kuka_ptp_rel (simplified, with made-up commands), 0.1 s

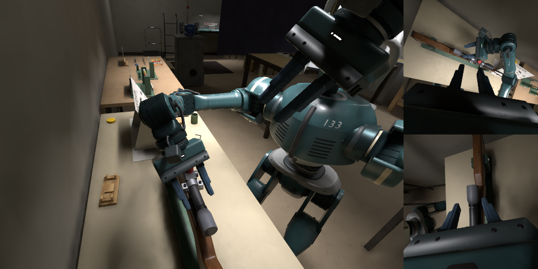R joints 89 27 -67 75 -70 91 -21, 518 -54 268, -11 54 -83, 94 -22 -26, 50. L joints 128 23 -76 76 -65 93 55, 454 32 509, 31 -41 -86, -22 -91 35, 30. Torso joints 332. Base. Camera 727 153 629, -59 -59 -55, -74 67 7

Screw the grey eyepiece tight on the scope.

R: PTP_REL {A1 -0.51, A2 0.55, A3 -0.05, A4 0.83, A5 -0.22, A6 -1.46, A7 2.89}
